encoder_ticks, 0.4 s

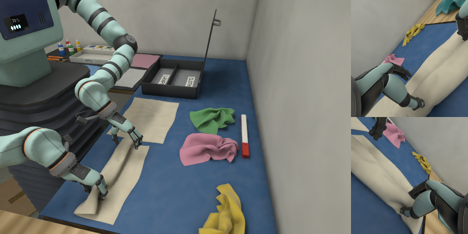R joints 7 52 -46 114 24 -67 81, 359 -250 20, 0 0 -100, 100 2 0, 17, tips 12 24 105, 17 53 105, 3 55 106. L joints 52 9 -84 89 45 -104 130, 371 -72 50, 0 -1 -100, -100 -2 0, 60, tips 13 -3 105, 18 -76 106, 3 -76 105. Torso joints 355. Base. Camera 662 -528 527, -21 79 -58, 97 25 0
2133,2636,1527,3348,2318,1286,2964,17,12,24,105,17,53,105,3,55,106,2638,2149,1098,3062,2556,869,3524,60,13,-3,105,18,-76,106,3,-76,105,355,0,0,2048

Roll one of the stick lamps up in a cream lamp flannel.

2134,2639,1528,3349,2322,1290,2961,2,14,41,100,17,43,102,4,49,104,2638,2149,1098,3063,2556,869,3524,60,13,-3,104,18,-76,106,3,-75,105,355,0,0,2048
